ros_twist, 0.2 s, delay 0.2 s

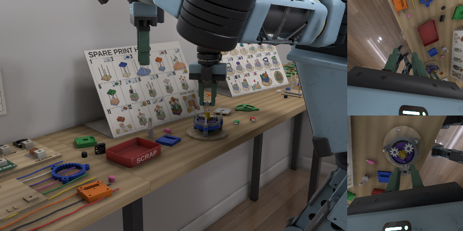R 365 28 117, 0 0 -100, -98 -21 0, 25. L 400 369 301, 1 0 -100, 57 -82 1, 33. Base. Camera -4 1098 429, 39 -87 -30, -91 -41 0

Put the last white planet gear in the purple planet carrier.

right_twist: {linear: {x: 0.007, y: 0.003, z: -0.033}, angular: {x: 0.00, y: 0.00, z: 0.00}}
right_gripper: {position: 0.000}
left_twist: {linear: {x: 0.000, y: 0.000, z: 0.000}, angular: {x: 0.00, y: 0.00, z: 0.00}}
left_gripper: {position: 0.033}
cmd_vel: {linear: {x: 0.000, y: 0.000}, angular: {z: 0.00}}
